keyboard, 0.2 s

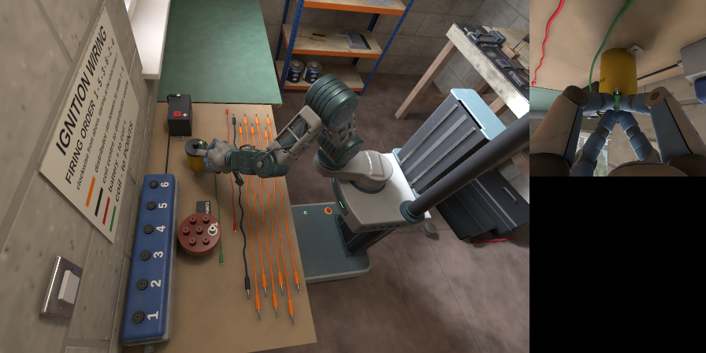R -101 774 585, -56 64 52, -81 -54 -21, 12, tips 0 -18 156, 15 0 155, 0 13 155, -12 0 154. Base. Camera 1715, 11 83 55, 99 -14 0

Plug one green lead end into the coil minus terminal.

> a2 r2 w1 x3
